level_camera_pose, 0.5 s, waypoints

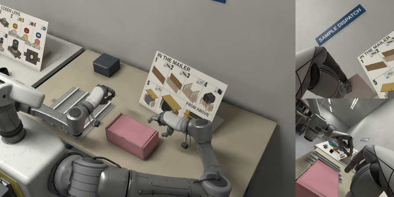R 26 1109 989, -48 81 33, -67 -58 46, 46, tips 12 9 134, 16 94 135, 7 47 80, -11 43 71. L -181 1067 1164, 45 59 67, -33 80 -49, 0, tips 18 -47 133, 18 -57 135, 7 -48 68, -11 -46 60. Base. Camera 1257, -1 68 73, 100 1 0
R506777497452581533433442546046t500500500i500500500m500500500r500500500 L455767541545559567467580451000t500500500i500500500m500500500r500500500 B500500500

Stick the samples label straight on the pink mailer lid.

L471768519545559567467581451000t501485493i504519491
